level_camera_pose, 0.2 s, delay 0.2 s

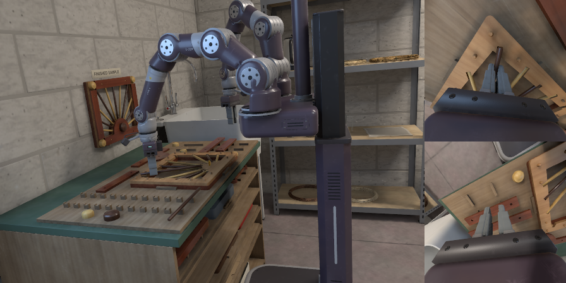R 68 279 1598, 0 100 -1, -56 -1 -83, 17. L -263 382 1250, 0 100 0, -18 0 98, 8. Base. Camera 435, -2 22 97, 99 10 0
R517570650500600499444499417017 L434595563500600500482500598008 B500500500

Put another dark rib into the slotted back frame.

L435599563500600501482499598000
